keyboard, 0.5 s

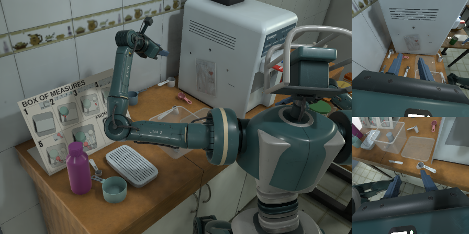R 473 747 1111, -73 65 21, 28 1 96, 53. L -21 550 1186, 55 47 69, 69 21 -70, 42. Base. Camera 956, 4 59 80, 100 -6 0

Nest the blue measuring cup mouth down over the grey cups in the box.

B 41 -51 -13.4
